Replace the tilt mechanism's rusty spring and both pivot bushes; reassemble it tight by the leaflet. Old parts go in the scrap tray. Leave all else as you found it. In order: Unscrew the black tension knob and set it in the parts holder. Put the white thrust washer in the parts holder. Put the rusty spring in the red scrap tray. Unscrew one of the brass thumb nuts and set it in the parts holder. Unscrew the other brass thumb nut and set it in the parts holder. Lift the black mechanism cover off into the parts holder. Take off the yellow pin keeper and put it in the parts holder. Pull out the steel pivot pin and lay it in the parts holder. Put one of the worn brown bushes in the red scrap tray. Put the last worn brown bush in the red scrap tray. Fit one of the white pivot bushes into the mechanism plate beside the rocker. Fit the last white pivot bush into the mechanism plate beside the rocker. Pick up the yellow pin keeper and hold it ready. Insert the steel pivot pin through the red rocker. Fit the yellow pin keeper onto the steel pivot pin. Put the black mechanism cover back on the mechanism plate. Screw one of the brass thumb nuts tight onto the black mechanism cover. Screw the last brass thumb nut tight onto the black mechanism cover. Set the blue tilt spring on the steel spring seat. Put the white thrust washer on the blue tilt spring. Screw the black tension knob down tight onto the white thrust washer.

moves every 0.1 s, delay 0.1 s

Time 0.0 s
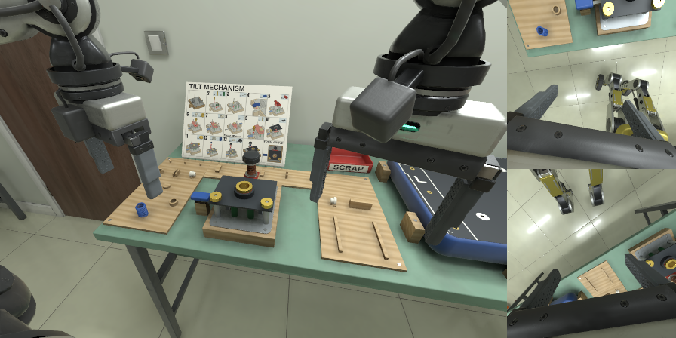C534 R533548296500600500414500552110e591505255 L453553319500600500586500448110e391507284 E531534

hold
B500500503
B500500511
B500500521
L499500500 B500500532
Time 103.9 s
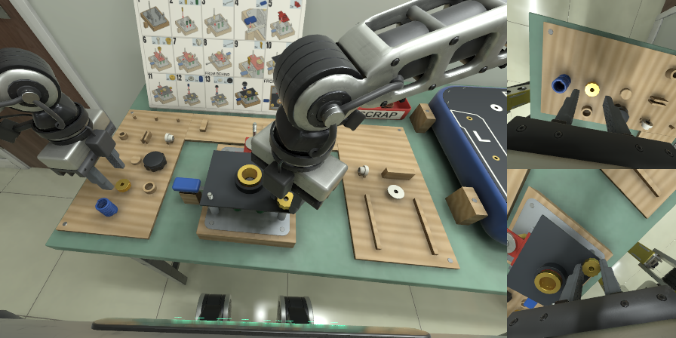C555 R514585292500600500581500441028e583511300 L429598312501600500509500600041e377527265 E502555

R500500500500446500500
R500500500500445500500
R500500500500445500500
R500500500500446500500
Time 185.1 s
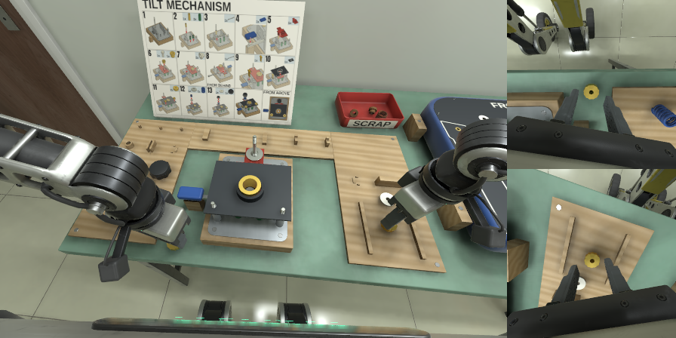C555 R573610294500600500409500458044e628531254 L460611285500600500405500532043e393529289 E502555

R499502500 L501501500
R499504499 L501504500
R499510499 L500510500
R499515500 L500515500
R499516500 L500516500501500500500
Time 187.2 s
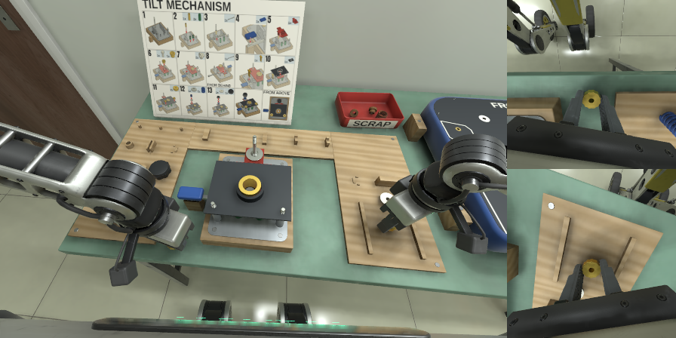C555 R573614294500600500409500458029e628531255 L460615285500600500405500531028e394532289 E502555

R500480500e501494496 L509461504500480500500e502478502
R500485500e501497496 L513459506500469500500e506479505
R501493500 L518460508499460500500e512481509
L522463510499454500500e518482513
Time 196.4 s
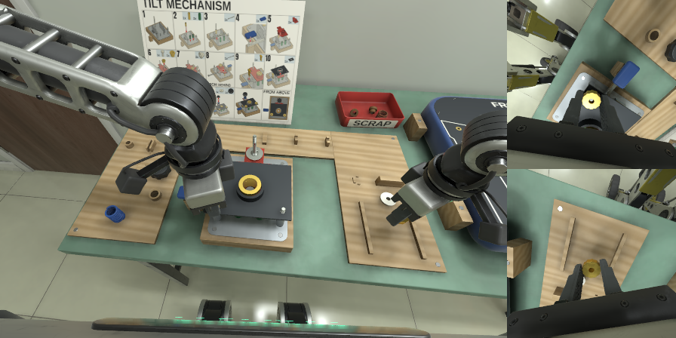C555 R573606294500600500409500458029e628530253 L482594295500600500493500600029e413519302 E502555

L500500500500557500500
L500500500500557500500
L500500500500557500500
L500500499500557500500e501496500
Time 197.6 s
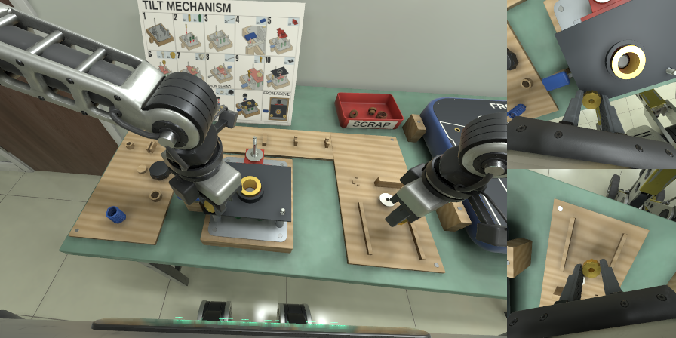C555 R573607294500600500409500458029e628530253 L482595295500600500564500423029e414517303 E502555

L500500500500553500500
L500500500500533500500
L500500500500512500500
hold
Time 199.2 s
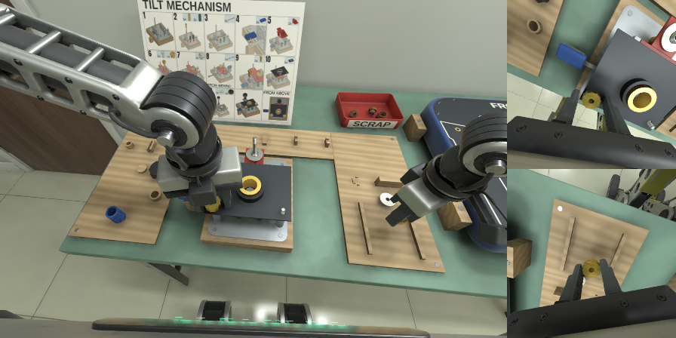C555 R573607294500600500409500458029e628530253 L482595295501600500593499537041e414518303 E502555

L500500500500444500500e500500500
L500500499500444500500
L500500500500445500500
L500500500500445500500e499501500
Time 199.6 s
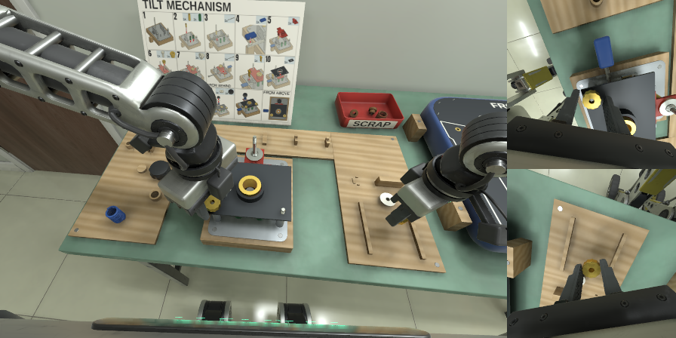C555 R573607294500600500409500458029e628530253 L482595295500600500536500593041e414519303 E502555

L500500500500444500500
L500500500500444500500
L500500500500444500500
L500500500500444500500e500500500
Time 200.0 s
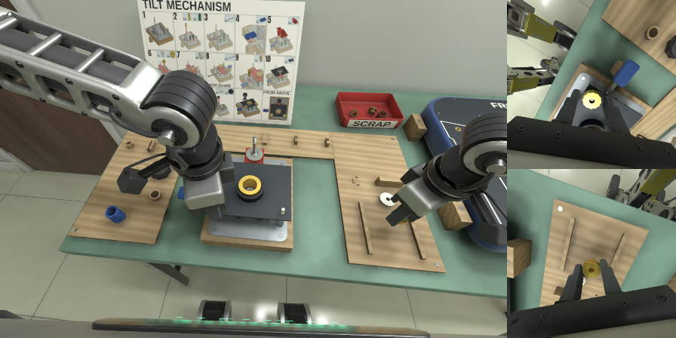C555 R573607294500600500409500458029e628530253 L482595295500600500456500590041e413520303 E502555

L500500500500444500500
L500500500500445500500
L500500500500445500500
L500500500500444500500e499501500
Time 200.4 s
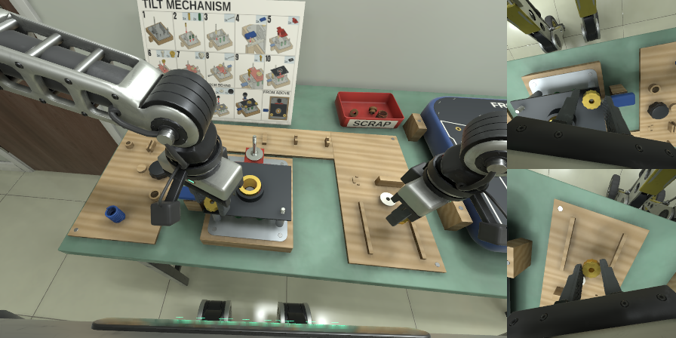C555 R573606294500600500409500458029e628530253 L482595295500600500404500530041e413521302 E502555

L500500500500444500500
L500500500500444500500
L500500500500444500500
L500500500500445500500e499500500
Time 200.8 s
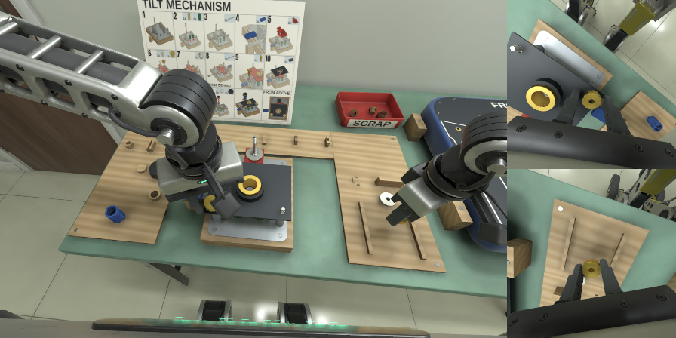C555 R573606294500600500409500458029e628530253 L482595295501600500414500450041e413522302 E502555

L500500500500452500460
L500500500500490500500
L500500500500531500500
L500500500500552500500e501496500
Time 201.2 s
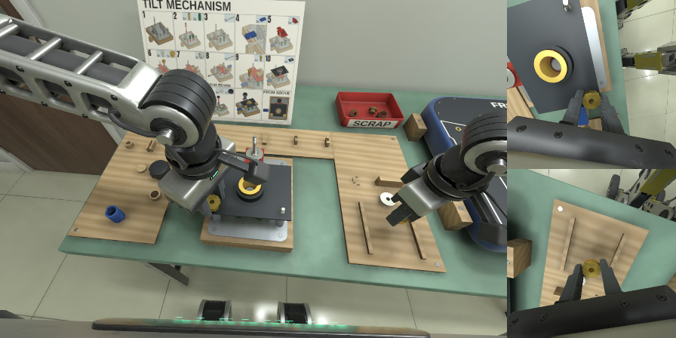C555 R573606294500600500409500458029e628530253 L482595295501600500438500422028e412522302 E502555

L500500500500556500500
L500500500500556500500
L500500500500555500500
L500500500500555500500e501497500
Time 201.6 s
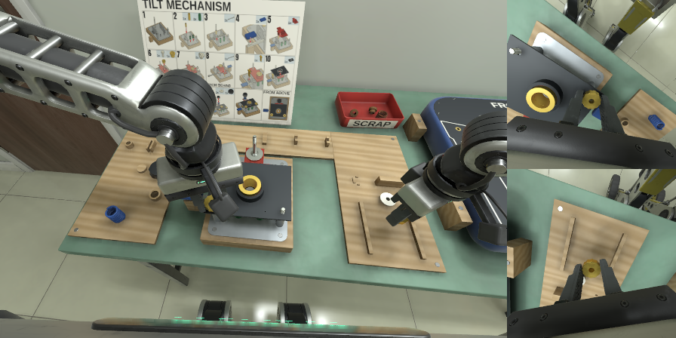C555 R573606294500600500409500458029e628530253 L482595295501600500400501492028e413521302 E502555

L500500500500556500500
L500500500500556500500
L500500500500556500500e502496500
L500500500500556500500
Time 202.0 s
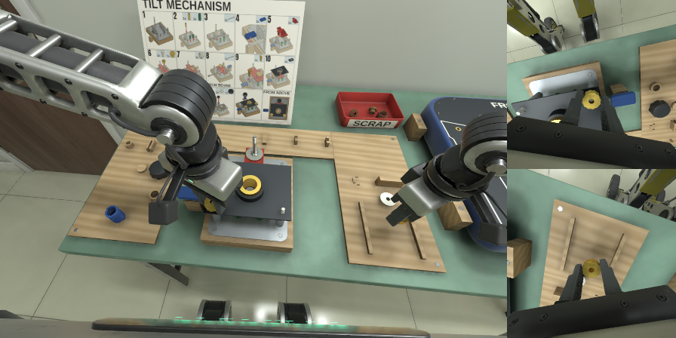C555 R573606294500600500409500458029e628530253 L482595295500600500426500567028e413520302 E502555

L500500500500556500500
L500500500500556500500e501498500
L500500500500556500500
L500500500500556500500e501496500
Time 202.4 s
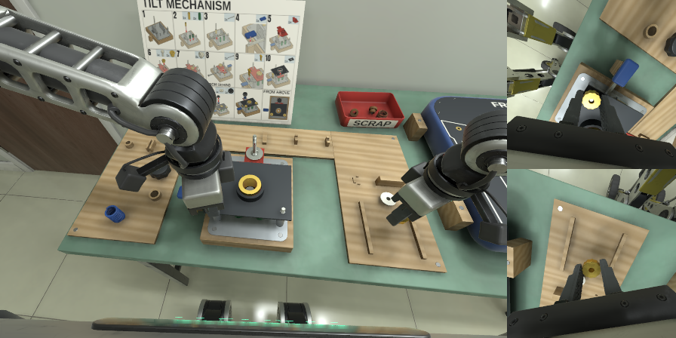C555 R573606294500600500409500458029e628530253 L482594295500600500499500600028e414519302 E502555

L500500500500556500500
L500500500500556500500
L500500500500556500500e501497500
L500500499500556500500
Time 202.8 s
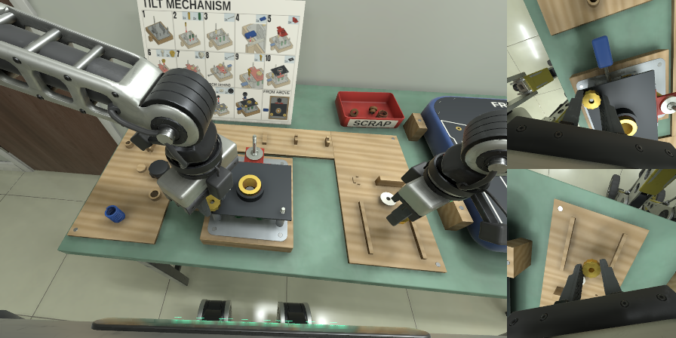C555 R573606294500600500409500458029e628530253 L482594295500600500573500569028e414518302 E502555

L500500499500555500500
L500500499500555500500e501497500
L500501499500556500500
L500501499500556500500
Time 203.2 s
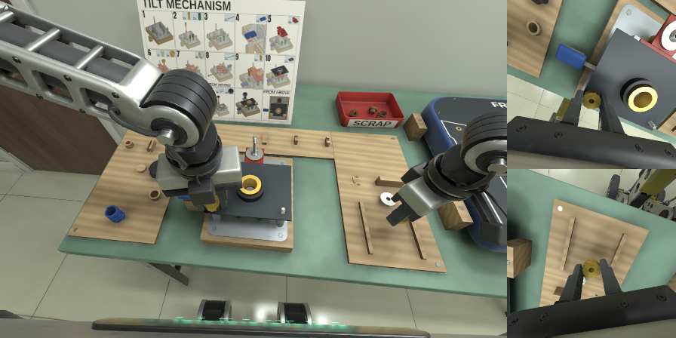C555 R573606294500600500409500458029e628530253 L482595295500600500600500494028e414517302 E502555

L500501499500556500500
L500501499500556500500e501497500
L500501499500556500500
L500501499500556500500
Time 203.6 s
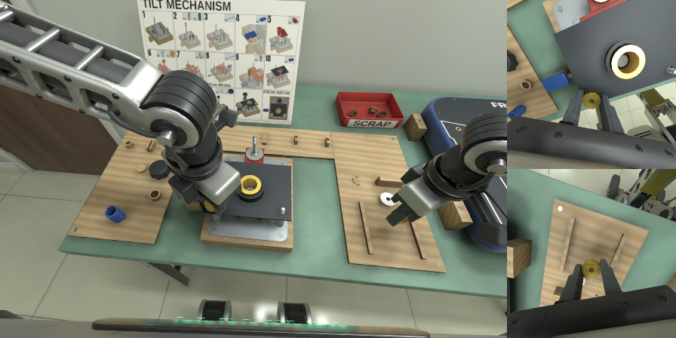C555 R573606294500600500409500458029e628530253 L482595295500600501563500423028e414516302 E502555

L500501500500552500500
L500501500500533500500
L500500500500512500500
hold
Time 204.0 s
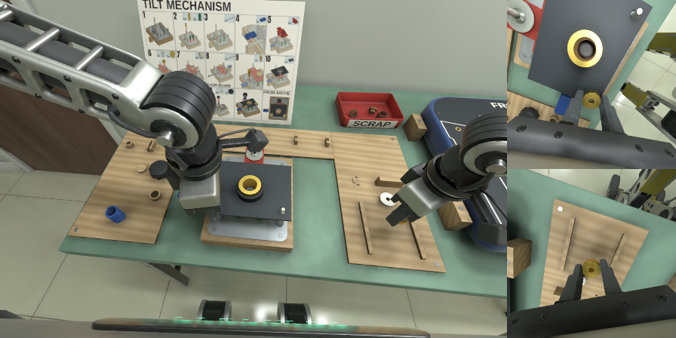C555 R573607294500600500409500458029e628530253 L482595295501600500508500400028e414517302 E502555

hold
L500500500500477500512e502498500
L500500500500454500500
L500500500500444500500
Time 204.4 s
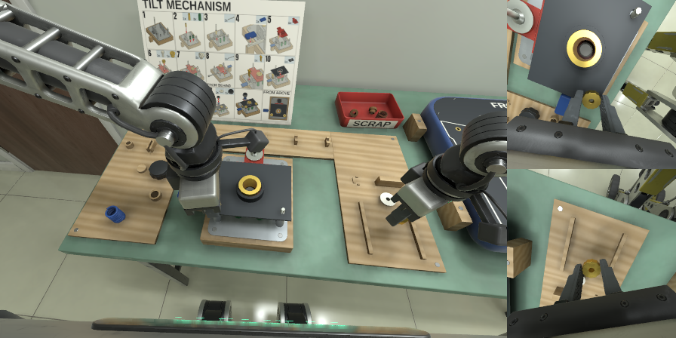C555 R573606294500600500409500458029e628530253 L482595295501600500530500405040e414516302 E502555

L500500500500443500500
L500500500500443500500e500500500
L500500500500443500500
L500500500500443500500
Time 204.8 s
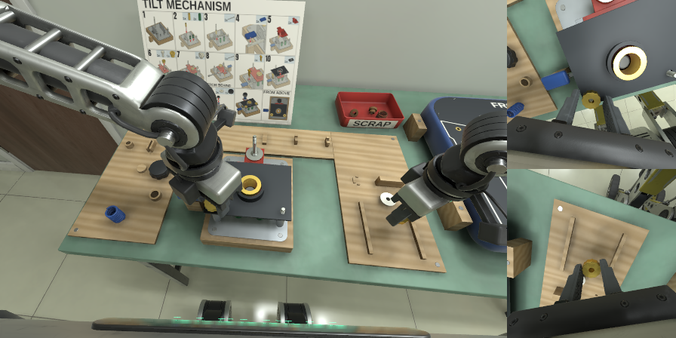C555 R573606294500600500409500458029e628530253 L482595295500600501591500458040e414517303 E502555

L500500500500443499500
L500500500500443499500e498502500
L500500500500444500500
L500501500500444500500e501500501
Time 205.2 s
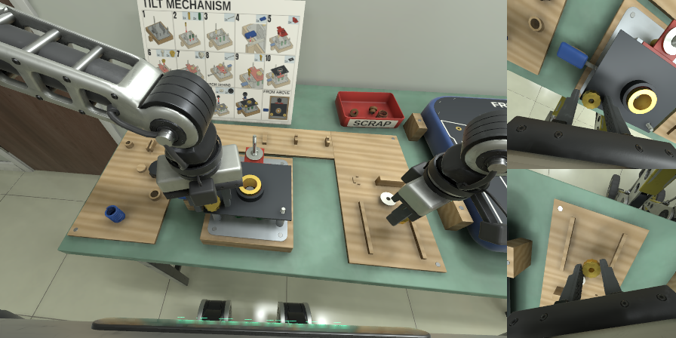C555 R573607294500600500409500458029e628530253 L482595295501600500592499540040e414518303 E502555

L500501500500443500500
L500500500500443499500
L500500500500443499500e499501499
L500500499500443500500
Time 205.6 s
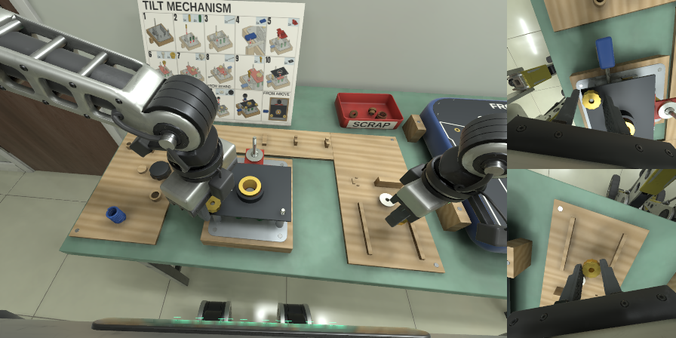C555 R573607294500600500409500458029e628530253 L482596295501600500532499595040e413520302 E502555

L500500499500443500500
L500500500500443500500
L500500500500444500500e499501500
L500500500500444500500
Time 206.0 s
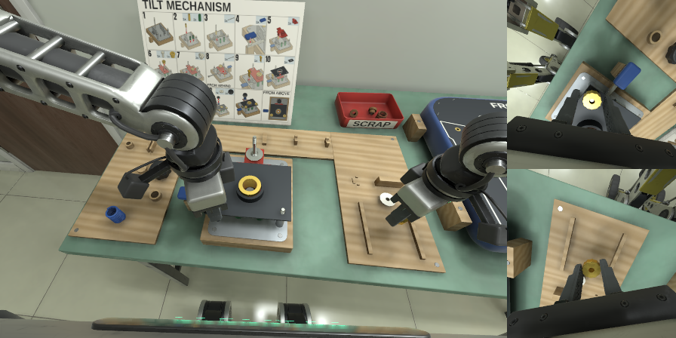C555 R573607294500600500409500458029e628530253 L482595295500600500451500587040e413520303 E502555

L500499500500443500500
L500500500500443500500e499501500
L500500500500443500500
L500500500500443500500
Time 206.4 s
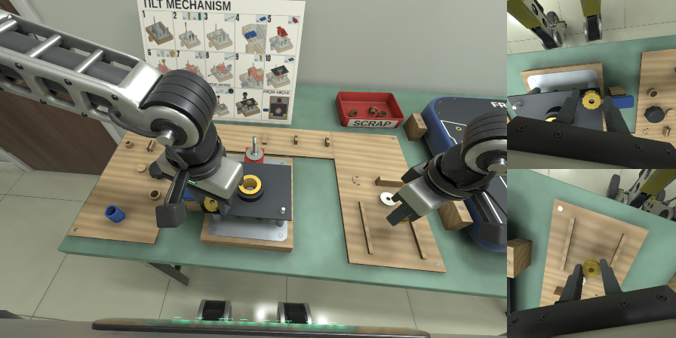C555 R573606294500600500409500458029e628530253 L482594295500600500402500522040e413520302 E502555

L500500500500443500500
L500500500500444500500e500502501
L500500500500451500460
L500501500500490500500
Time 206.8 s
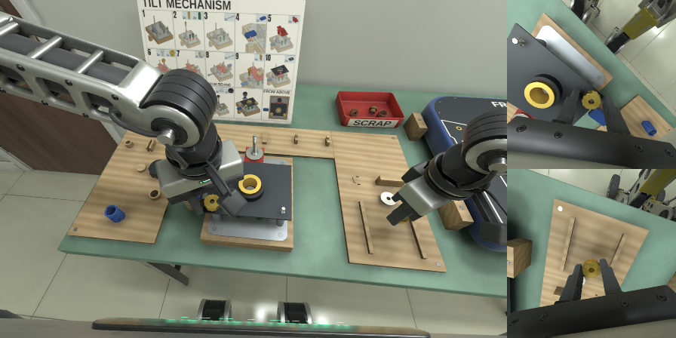C555 R573607294500600500409500458029e628530254 L482596295500600500418500443040e413523303 E502555

L500501500500532500500
L500501500500553500500e502496500
L500501500500557500500
L500501500500558500500
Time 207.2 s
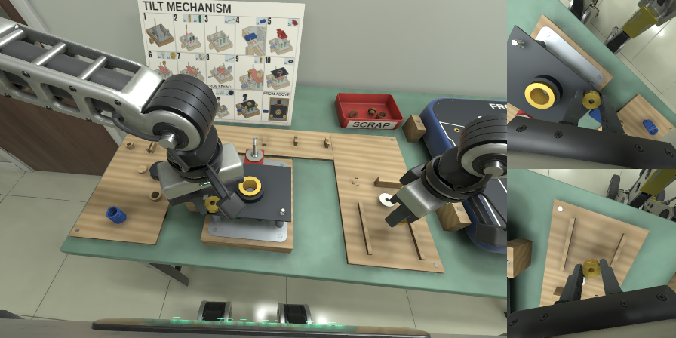C555 R573607294500600500409500458029e628530253 L482595295500600500402500482029e413522303 E502555

L500501500500558500500
L500501500500558500500e501495500
L500501500500558500500
L500501500500558500500
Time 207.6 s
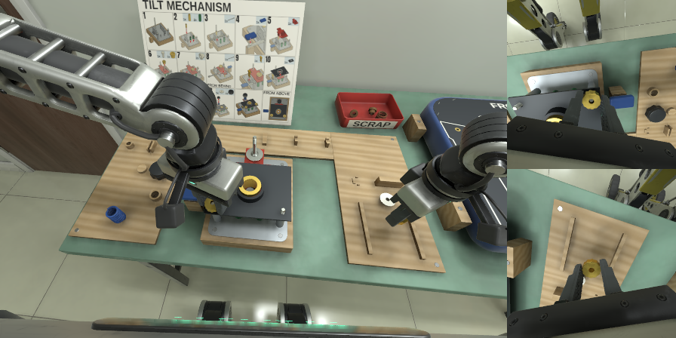C555 R573607294500600500409500458029e628530253 L482595295500600500421500561029e413520303 E502555

L501501500500558500500
L501501500500558500500e502496501
L501501500500558500500
L501501500500558500500
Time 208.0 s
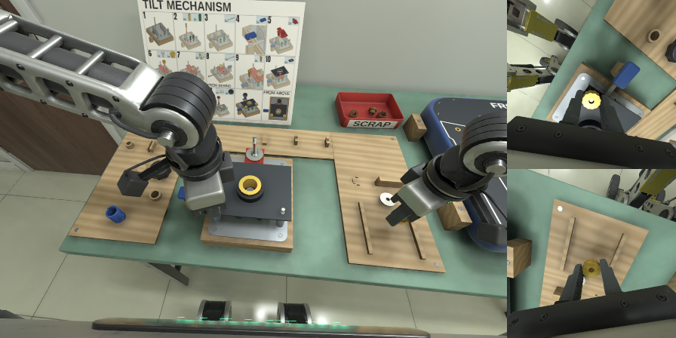C555 R573607294500600500409500458029e628530254 L482596295500600500493500600029e414520303 E502555

L501501500500557500500
L501501499500557500500
L501501499500557500500e502496500
L501501499500558500500
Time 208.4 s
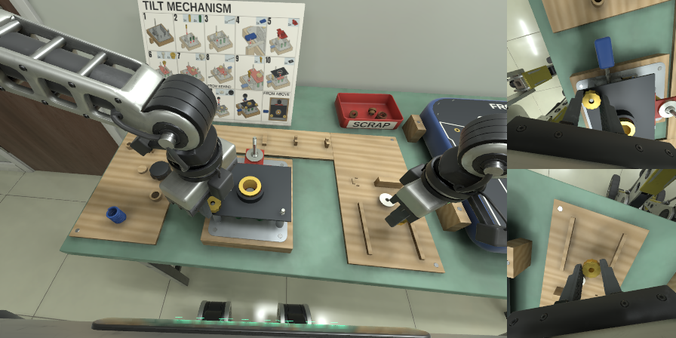C555 R573607294500600500409500458029e628530253 L482596295500600500569500572029e414519303 E502555

L501501499500558500500
L500501499500557500500
L500501499500557500500e501497500
L500501499500557500500
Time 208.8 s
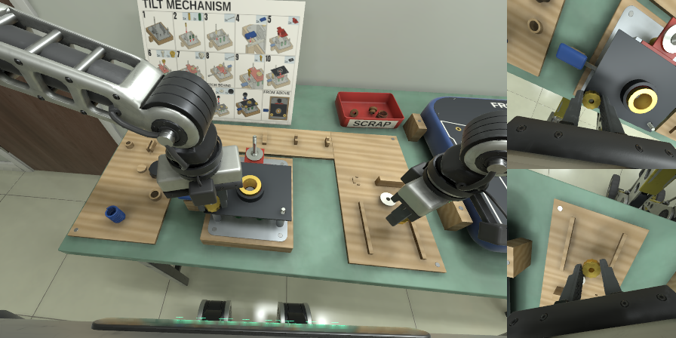C555 R573606294500600500409500458029e628530253 L482595295500600500600500497029e414517302 E502555

L500501499500557500500
L500501499500557500500e502497500
L500501499500557500500
L500501499500557500500
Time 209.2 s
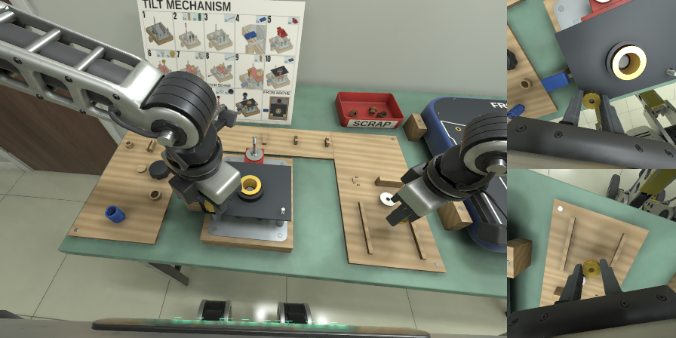C555 R573606294500600500409500458029e628530253 L482595295501600500564500423029e414516302 E502555

L500501499500553500500
L500501499500534500500
L500501500500513500500
hold
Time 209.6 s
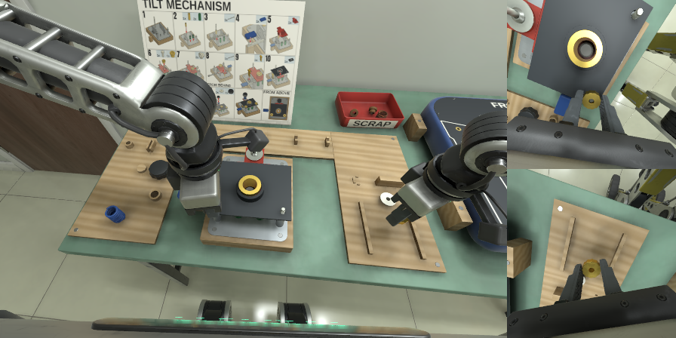C555 R573606294500600500409500458029e628530253 L482595295501600500508500400029e414516302 E502555

hold
L500501500500476500512e501497500
L500501500500453500500
L500501500500443500500
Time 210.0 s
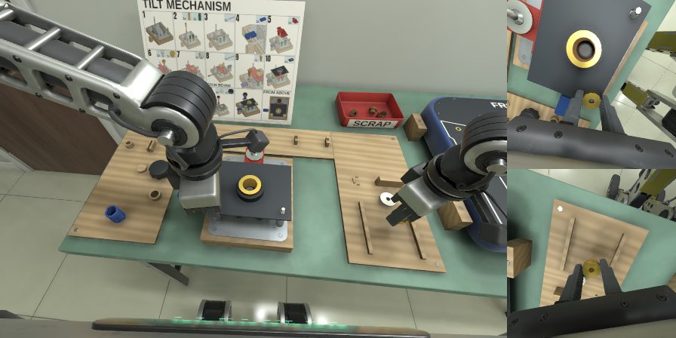C555 R573606294500600500409500458029e628530253 L482595295501600500530500405040e415516303 E502555

L500500500500443500500
L500500500500443500500
L500500500500443500500e500499500
L500500500500443500500
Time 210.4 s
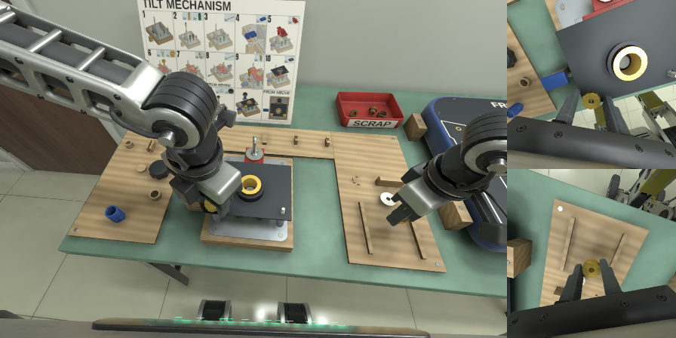C555 R573606294500600500409500458029e628530253 L482595295500600500591500459041e414517303 E502555

L500500500500443500500
L500500500500443500500
L499500500500444500500
L500500500500444500500e499500500
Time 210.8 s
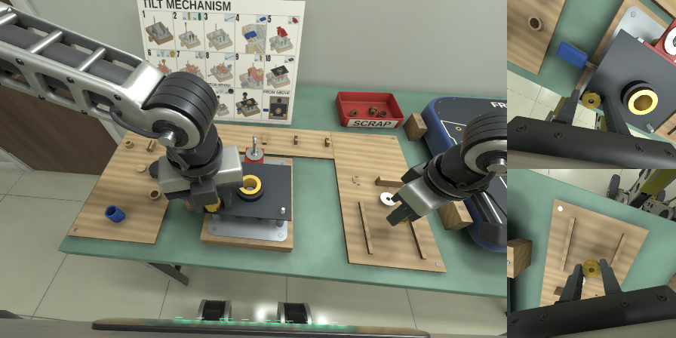C555 R573606294500600500409500458029e628530253 L482595295500600500592500540041e414518303 E502555

L500500500500443500500
L500500500500443500500
L500500500500443500500
L500500500500443500500e499501500
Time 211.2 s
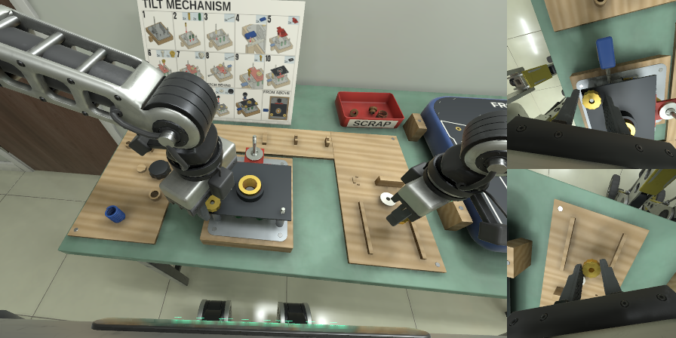C555 R573606294500600500409500458029e628530253 L482595295500600500532500595041e414519303 E502555

L500500500500443500500
L500500500501443500500
L500500500500444500500
L500500499500444500500e499501500
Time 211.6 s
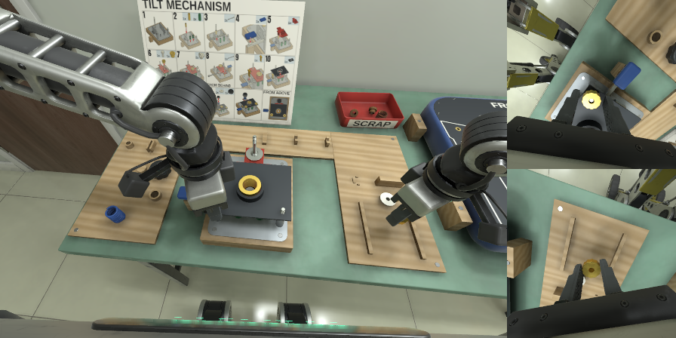C555 R573606294500600500409500458029e628530253 L482595295500600500451500587041e413521303 E502555

L500500500500443500500
L500500500500443500500
L500500500500443500500e498502500
L500500500500443500500
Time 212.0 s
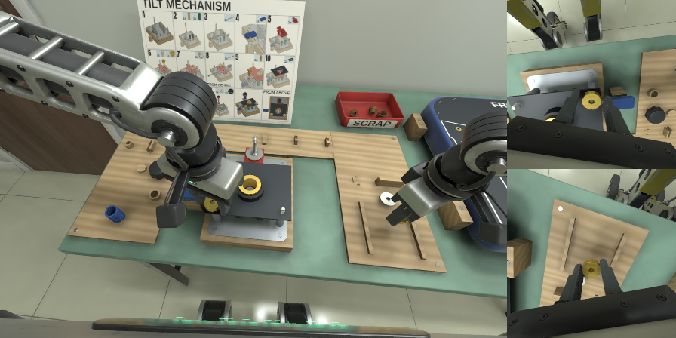C555 R573606294500600500409500458029e628530253 L482595295500600500402500522041e413521302 E502555

L500500500500444500500
L500500500500444500500e499503500
L500500500500451500460
L500500500500488500500
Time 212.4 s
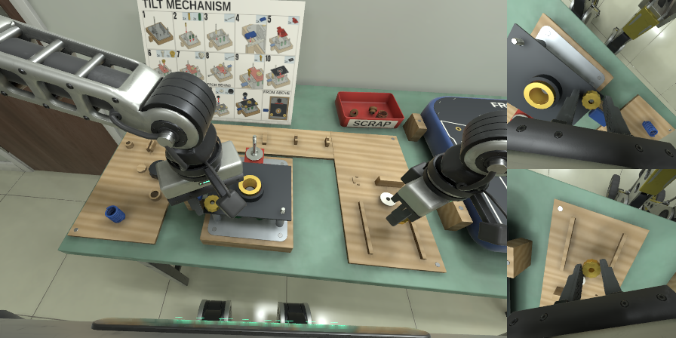C555 R573606294500600500409500458029e628530253 L482595295501600500418501443041e413523302 E502555

L500500500500529500500e501496500
L500500500500550500500
L500500500500554500500
L500500500500554500500
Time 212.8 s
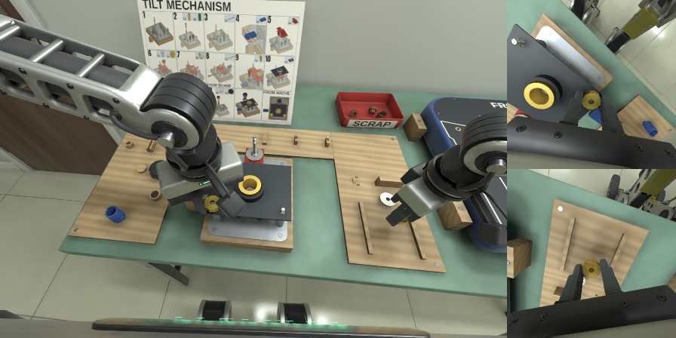C555 R573607294500600500409500458029e628530253 L482595295501600500402501480029e413522302 E502555

L500500500500555500500e501496500
L500500500500555500500
L500500500500554500500
L500500500501554500500e502496500
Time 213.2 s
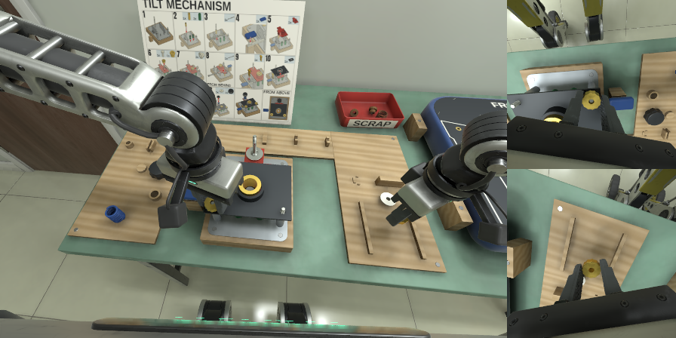C555 R573606294500600500409500458029e628530253 L482595295501600500417501556029e413520302 E502555

L501500500501554500500
L501500500500554500500
L501500500500555500500e502497501
L501500500500555500500
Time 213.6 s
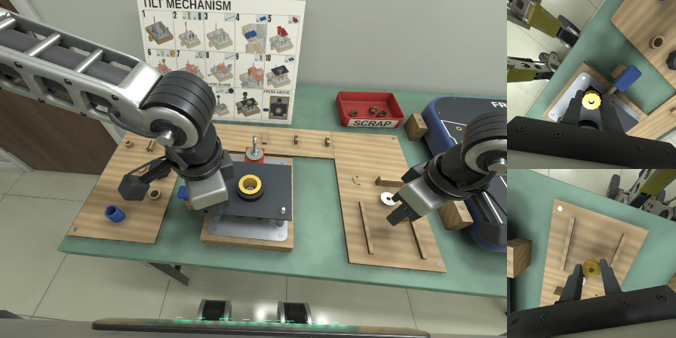C555 R573606294500600500409500458029e628529253 L482595295501600500483500598029e414519302 E502555

L501500500500554500500
L501500500500554500500
L501500499500554500500e502496500
L501500499500554500500
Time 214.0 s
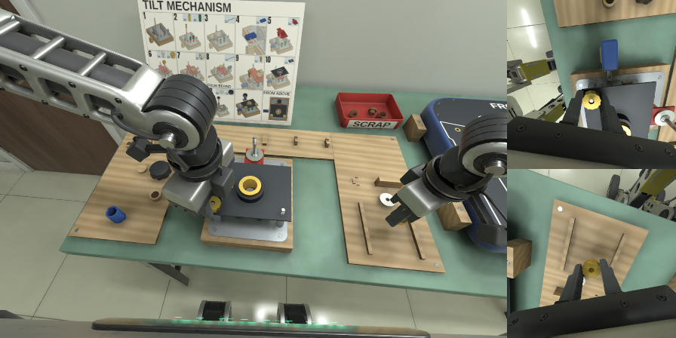C555 R573607294500600500409500458029e628530253 L482596295500600500559500581029e414519303 E502555

L501500499500555500500
L500500499500555500500e501497500
L500500499500554500500
L500500499500554500500
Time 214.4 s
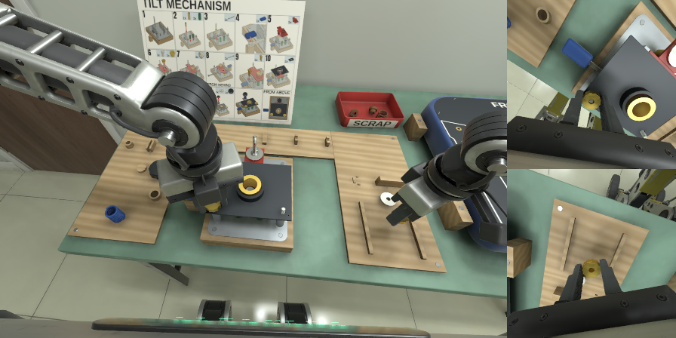C555 R573606294500600500409500458029e628530253 L482595295500600500599500514028e414517302 E502555

L500500499500555500500e501498500
L500500499500555500500
L500500499500554500500
L500500500500554500500e501497500
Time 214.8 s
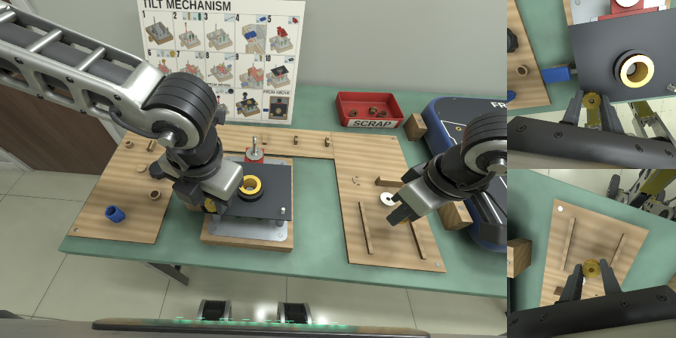C555 R573606294500600500409500458029e628530253 L482595295500600500579500439028e414517303 E502555

L501500500500552500500
L501500500500535500500
hold
hold
